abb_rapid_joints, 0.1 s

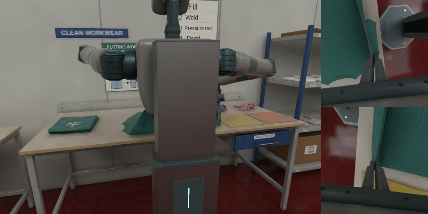R joints 79 66 -98 103 91 -86 -54, 476 -443 862, -27 0 -96, 96 2 -27, 5. L joints 99 26 -106 123 99 -75 5, 434 69 970, -15 0 -99, -99 -3 15, 5. Torso joints 744. Base. Camera -761 202 1285, 95 -17 -24, -18 -98 -2
T_ROB_R: MoveAbsJ [78.8,65.6,-98.1,102.8,90.7,-85.9,-54.4], vmax, fine, tool0;
T_ROB_R: g_MoveTo 5.0;
T_ROB_L: MoveAbsJ [98.8,26.1,-105.9,122.5,98.8,-74.7,4.6], vmax, fine, tool0;
T_ROB_L: g_MoveTo 4.8;
Set_torso [743.8];
Set_base [0.0,0.0,0.0];

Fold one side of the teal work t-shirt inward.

T_ROB_R: MoveAbsJ [79.2,62.1,-98.2,97.3,93.5,-89.6,-56.4], vmax, fine, tool0;
T_ROB_R: g_MoveTo 6.7;
T_ROB_L: MoveAbsJ [97.9,25.9,-104.7,113.4,104.0,-77.5,-4.4], vmax, fine, tool0;
T_ROB_L: g_MoveTo 6.6;
